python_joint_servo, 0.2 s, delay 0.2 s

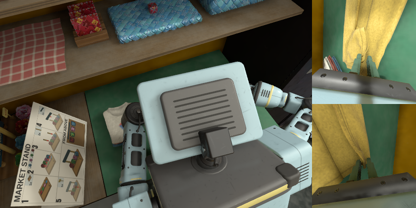R joints 82 72 -67 118 46 -50 -47, 552 -338 31, 65 14 -75, 73 17 67, 17. L joints 123 -12 -111 111 -122 100 50, 390 -67 35, 64 15 -75, -73 -17 -66, 17. Torso joints 368. Base. Camera 28 174 980, 50 -15 -86, -35 -94 -4
right.servo_j([1.436, 1.257, -1.175, 2.063, 0.799, -0.877, -0.812])
right.gripper.move(0.017)
left.servo_j([2.150, -0.213, -1.940, 1.945, -2.133, 1.746, 0.872])
left.gripper.move(0.017)
torso.move(0.368)
base.move(0.000, 0.000, 0.000)

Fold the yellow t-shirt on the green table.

right.servo_j([1.461, 1.273, -1.176, 2.088, 0.889, -0.955, -0.859])
left.servo_j([2.136, -0.204, -1.895, 1.960, -2.083, 1.738, 0.862])
